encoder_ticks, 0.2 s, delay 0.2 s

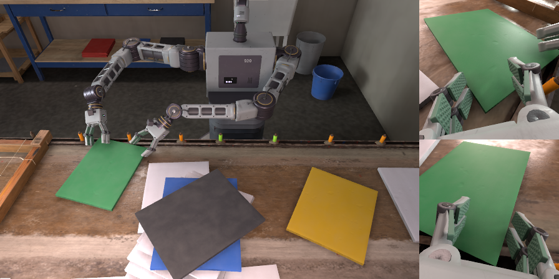R joints 95 118 -98 107 -70 41 -13, 466 -668 50, 76 11 -64, -6 -97 -24, 71. L joints 78 -21 -89 68 37 -45 -105, 498 -464 45, 47 -70 -54, -63 -70 35, 71. Torso joints 149. Camera 1432 -109 1000, -72 -3 -69, -3 100 -1
3125,3391,929,3260,1252,2509,1903,71,2930,1806,1034,2821,2471,1531,848,71,149

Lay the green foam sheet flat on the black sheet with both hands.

3112,3428,943,3302,1237,2487,1943,70,2930,1806,1031,2809,2490,1589,802,69,149
